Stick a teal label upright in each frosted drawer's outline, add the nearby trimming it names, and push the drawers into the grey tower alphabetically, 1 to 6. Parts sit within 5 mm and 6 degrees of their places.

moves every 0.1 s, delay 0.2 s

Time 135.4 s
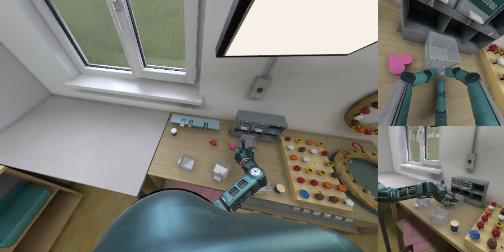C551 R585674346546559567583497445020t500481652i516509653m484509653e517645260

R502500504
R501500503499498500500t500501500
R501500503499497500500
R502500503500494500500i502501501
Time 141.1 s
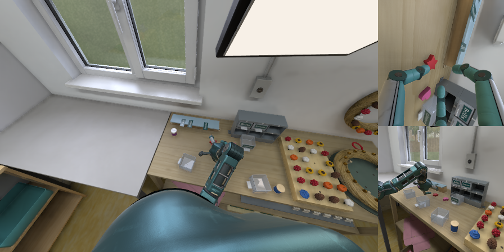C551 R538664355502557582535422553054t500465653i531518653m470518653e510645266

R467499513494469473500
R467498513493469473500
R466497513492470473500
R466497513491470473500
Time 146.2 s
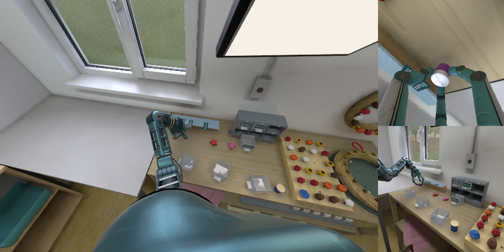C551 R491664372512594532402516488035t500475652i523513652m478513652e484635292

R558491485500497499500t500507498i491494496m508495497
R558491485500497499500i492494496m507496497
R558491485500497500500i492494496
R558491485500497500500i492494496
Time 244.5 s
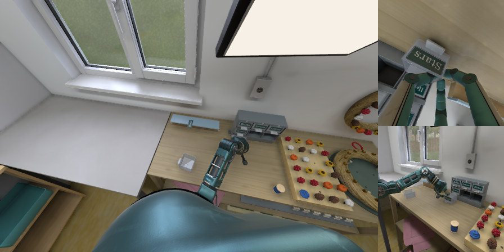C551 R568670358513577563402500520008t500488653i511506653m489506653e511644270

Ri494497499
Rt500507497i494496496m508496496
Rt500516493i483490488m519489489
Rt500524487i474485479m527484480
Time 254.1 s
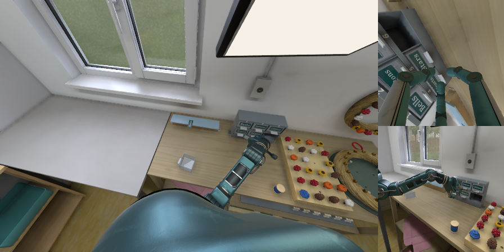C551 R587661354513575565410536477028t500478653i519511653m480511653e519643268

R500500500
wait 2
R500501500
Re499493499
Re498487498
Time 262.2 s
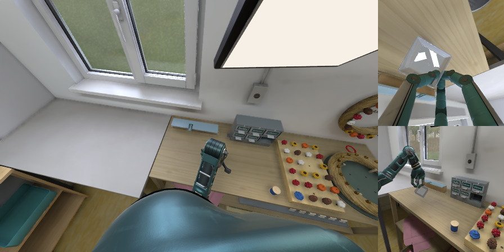C551 R522664330464589528407467484000t500490653i506503652m494504652e504647264

R521497505507531519500
R521497505507532519500
R520498505506532520500
R520499505505532521500
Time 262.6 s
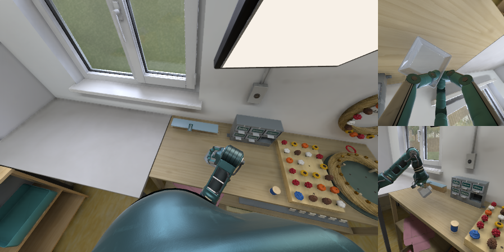C551 R532662334461571558425439524000t500490653i506503652m494504652e508647261

R521500506504532520500
R521501506503533520500
R520502506503533521500
R520503506502533521500
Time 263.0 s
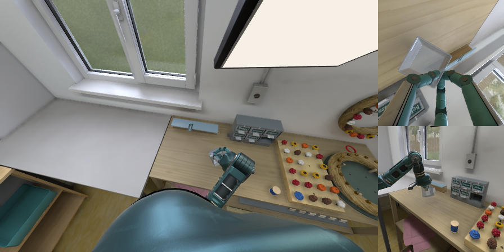C551 R541661337474556579464419546000t500490653i506503652m494504652e509647259

R520503506501533522500
R520503507501533522500
R520503507500533523500
R520503507499532523500
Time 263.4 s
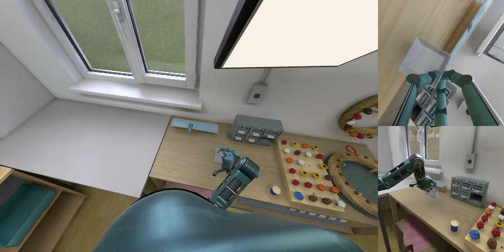C551 R551662340498550587516415549000t500490653i506503652m494504652e510647259

R521504507497531524500
R521505506496531525500
R522504506495531526500
R522504506494530526500
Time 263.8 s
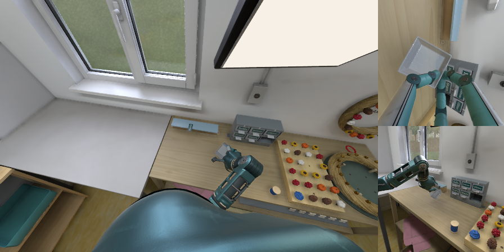C551 R560664343519556580564431533000t500490653i506503652m494504652e515645262

R522505506493528527500
R523505506492527527500
R524506505491524525500
R525507505490520524500
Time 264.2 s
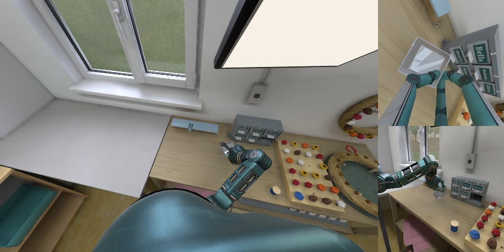C551 R570667345524573564593465505000t500490653i506503652m494504652e524641269

R526508507489516521500
R528509508489513517500
R525512508491508512500
R521513508492504508500
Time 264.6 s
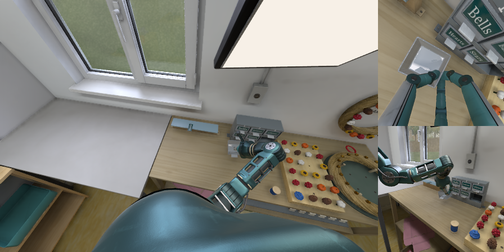C551 R580671348513588546598494483000t500489653i505503651m494503651e539630279

R513513507494501504500
R507511506496499502500
R502507503
R500502501
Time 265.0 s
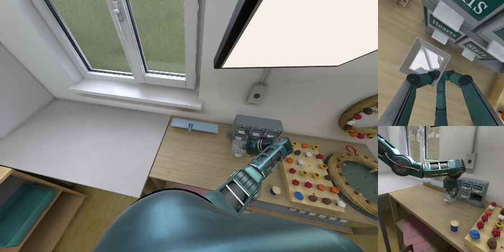C551 R587677351507593537598500481000t500489653i505503651m494503651e548619286

hold
hold
R500503502501500502500
R501507505502500504500
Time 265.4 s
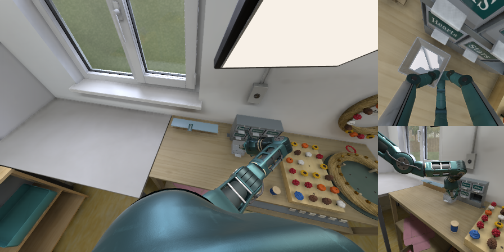C551 R587677351507593537598500481000t500489653i505503651m494503651e548619286

R502507506503500505500
R502507506503501504500
R502505505502501502500
R501503504501500501500
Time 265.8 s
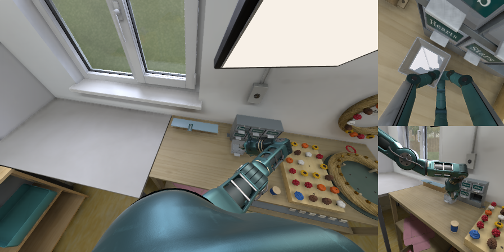C551 R587680353501592540598507481000t500489653i505503651m494503651e552613288

R500502503
hold
hold
hold
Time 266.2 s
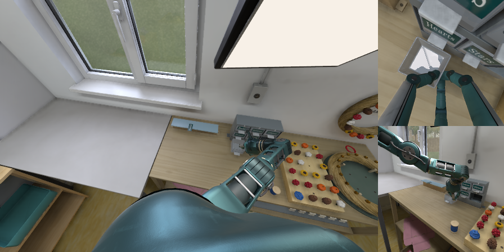C551 R588681355501591541598508481000t500489653i505503651m494503651e555608290

R500500500
hold
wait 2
Rt500518490i481489486m518489486
Rt500508496i492495495m508495495
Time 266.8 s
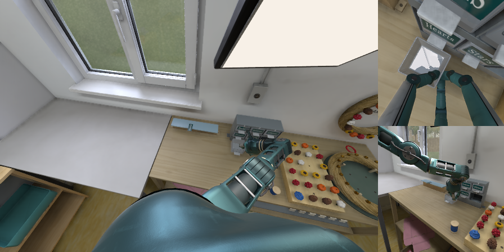C551 R588681355501591541598508481000t500489653i505503651m494503651e555608290

Rt500499500i501500500m499500500
Rt500499500i502501500m498501500
Rt500499500i502501500m498501500
Rt500499499i502501499m498501499
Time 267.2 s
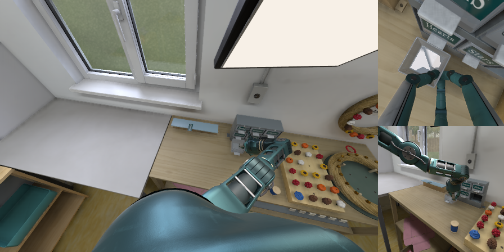C551 R588681355501591541598508481004t500487654i507504652m492504652e555608290

Rt500496499i504502500m495503500
Ri505503500m494503500
Ri505503501m495503501
Rt500501500m498501501
hold
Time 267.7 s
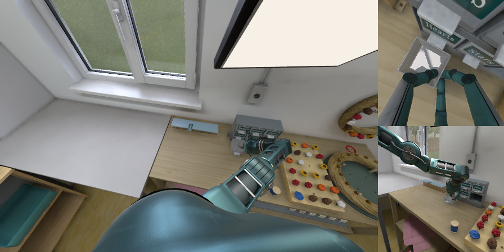C551 R588681355501591541598508481012t500483653i511506652m488507651e555608290

R500496499
R499490497
R497485496
R495481496
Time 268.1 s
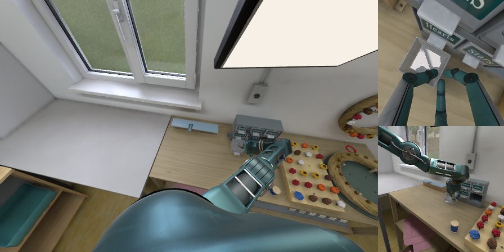C551 R588680354501591541598508481014t500485653i513508652m487508652e553611289

R484481500499499498500
R470484506498497494500
R456490511497494487500
R448493515495491479500
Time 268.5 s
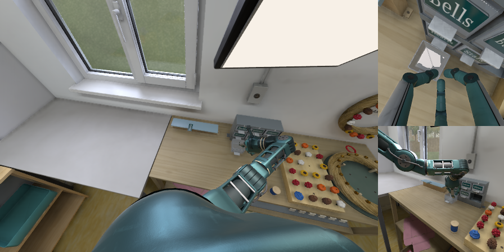C551 R583672354502592540598505482014t500485653i513508652m487508652e545621287

R446495517494489473500
R447494517494488470500
R447495516494487469500
R447495516493486469500
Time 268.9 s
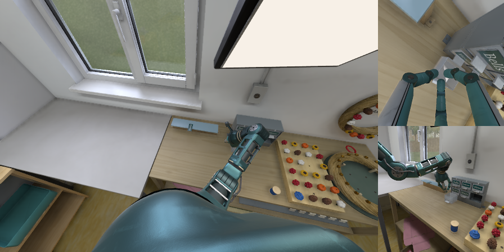C551 R563669360527590535596472496014t500485653i513508652m487508652e524633288

R447496516493487469500
R448496515493487469500
R448497515493487470500
R449497515494487470500
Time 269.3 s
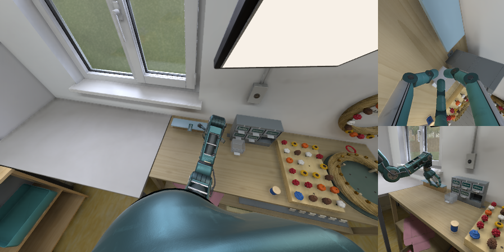C551 R543667366555576535577437515014t500485653i513508652m487508652e508636289

R452497514494488472500
R456497513494489474500
R460497512496491479500
R464497510497493484500
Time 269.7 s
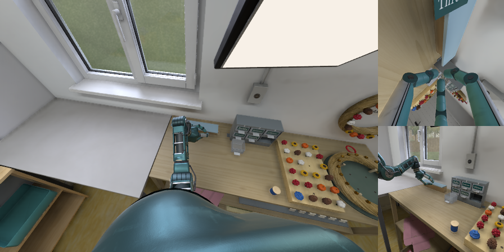C551 R520665373577547543534413535014t500485653i513508652m487508652e489636291

R470497509498495489500
R475498508498497494500
R480499506499499497500
R485498504
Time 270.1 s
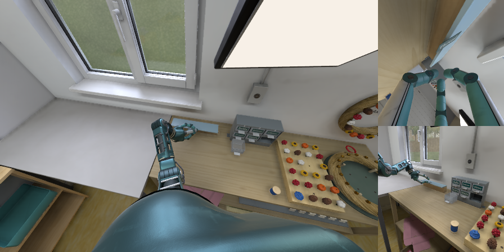C551 R506663377582531548510409541014t500485653i513508652m487508652e480632294

R492499502
hold
R500501500
hold
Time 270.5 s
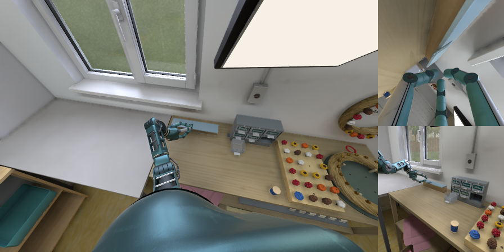C551 R500663378582530549509409541014t500485653i513508652m487508652e478630296

Rt500498500i502501500m498501500
R500504502498499500500t500493500i506504500m494504500
R501509504497499500500t500488500i510506500m490506500
R502514506496500501500
R502515507495500501500
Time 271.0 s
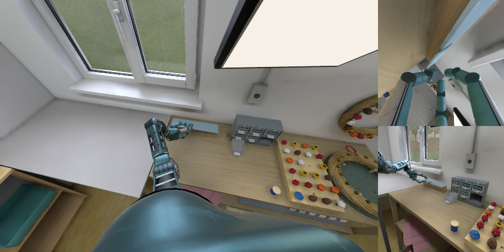C551 R500664379582531549508410543021t500481653i516509652m484509652e478630296

R502513510496499501500
R502510512497499501500
R502505511498500501500
R502501509
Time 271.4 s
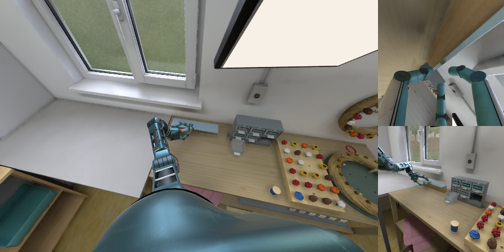C551 R501670383581535547509413549038t500473653i523514652m477513652e477624303

R502500506
hold
hold
hold
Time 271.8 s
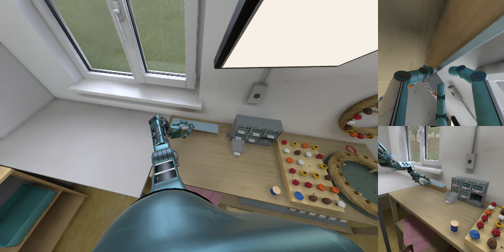C551 R502671386581535547510413549038t500473653i524514652m477514652e477621306

R499500499t500502500i499499500m501499500
R498500499t500505500i496498500m504498500
R498500499t500505500
R499501498t500505500i496498500m504498500
R500501498t500505500i496498500m504498500
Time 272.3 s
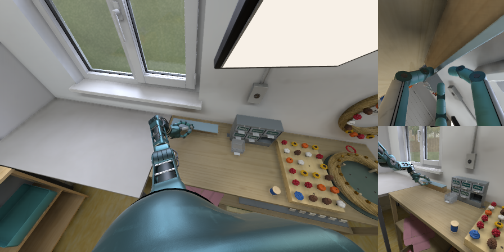C551 R501671386581535547510413549033t500476653i522513652m478512652e477621306

R500500498t500505500i496498500m504498500
R500500498t500505500i496498500m504498500
R500501498t500505500i496498500m504498500
R500500498t500505500i496498500m504498500
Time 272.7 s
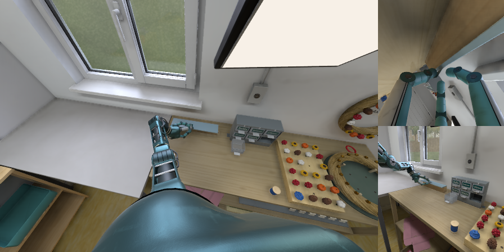C551 R501671385581535547510413549022t500482653i517510652m483510652e477622305

R500500498t500505500i496498500m504497500
Rt500505500i496498500m504497500
R499500498t500506500i496498500m505497500
R499500498t500506500i496498500m505497500
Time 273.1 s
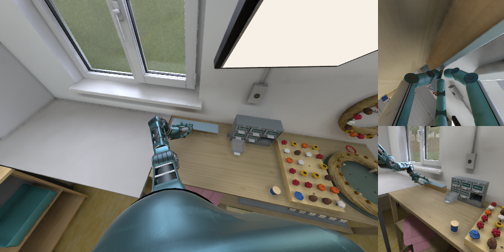C551 R501671384581536547510413549012t500487653i513508652m487507653e477623304

Rt500506500i496497500m505497500
R500501499t500501499i495497500m501500499
R500500500i494497500
R501497501501500499500t500503498i495497499m503498499
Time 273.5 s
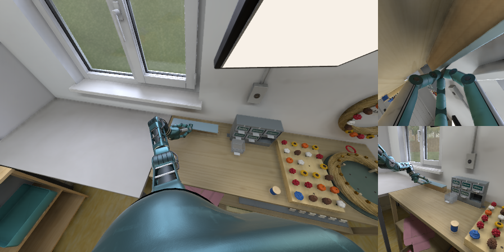C551 R501671383581535547510413549005t500491654i510506654m490506654e477623304

R501493502502500499500t500507498i496498497m505497498
R501490502503500499500
R501487503505500499500
R500485502508500499500t500506497
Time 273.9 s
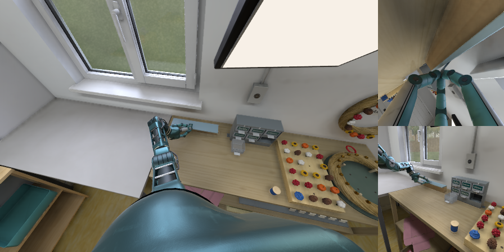C551 R501669384581533548509412547002t500491654i508504653m491505653e477624303

R500483500509500498500
R500489499506500499500
hold
R500499500
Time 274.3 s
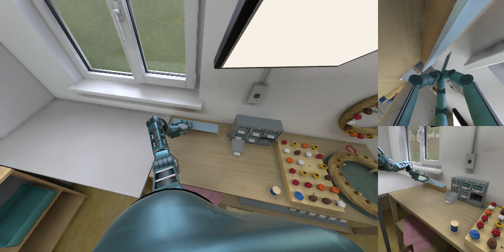C551 R501663385582527551507408538002t500491654i508504652m492505653e477627300

R500500500500500499500
hold
hold
R508499494501501501500t500505498i499499499
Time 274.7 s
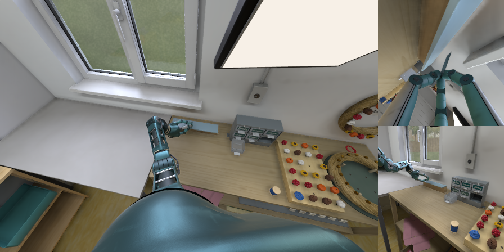C551 R501663385582526551507407537002t500491654i508504652m492505653e477627300

R517499487502502502500t500502500i499500500m501499500
R527498479506504506500t500499500i501500500m499500500
R535498474510508511500t500499500i501501500m499501500
R542500469517513518500t500498500i502501500m498501500
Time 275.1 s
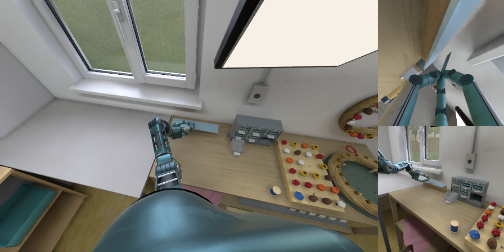C551 R508662380582528550512406533003t500491654i508505653m491505653e482633294

R545501467523517523500t500497500i503502500m497502500
R547503464526518526500t500493499i505503500m495503500
R547505464526519527500t500490498i507504500m493504500
R547507465526519527500t500490498i505503500m495503500
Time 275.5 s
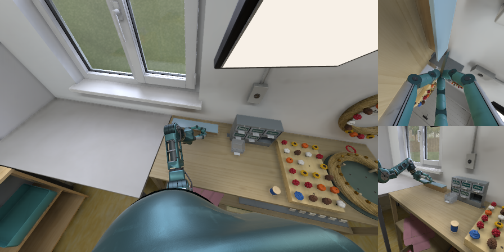C551 R526663365581541542546411499009t500487654i511506653m489507653e494642278

R547508466526519526500t500493498
R546509464526519526500
R545510464526519526500t500500499
R543512467525517525500t500502500
